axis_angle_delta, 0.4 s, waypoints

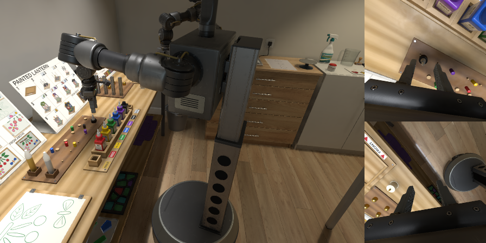R 416 -443 174, 0 0 -100, -98 18 0, 50. L 584 88 85, 0 0 -100, -49 87 0, 41. Base. Camera -164 882 668, 26 -80 -54, -94 -34 5

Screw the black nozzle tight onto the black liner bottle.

right position: 0.0 0.0 0.0; rotation: 0.98 -0.21 0.06 0.2
left position: 1.5 0.6 -1.1; rotation: 0.01 -0.02 1.00 15.6
base: 0.0 0.0 0.0
